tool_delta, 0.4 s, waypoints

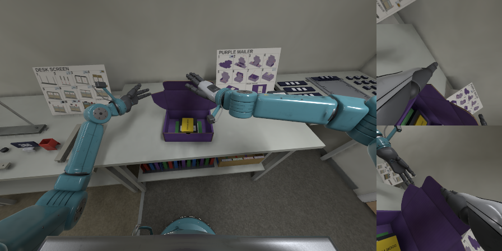R 44 341 437, -26 84 47, -43 -54 72, 32, tips 56 104 74, 27 148 91, 4 154 101. L -156 323 464, 93 -9 36, 26 -52 -82, 28, tips 55 -104 74, 26 -141 101, 4 -153 102. Base. Head 0 50. Camera 559, 0 76 64, 100 0 0

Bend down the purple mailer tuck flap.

R495479544480487494495t500500500i499491510m500498502 L500498500500500500501t500499500i501497496m500500500 B500500500 E501500
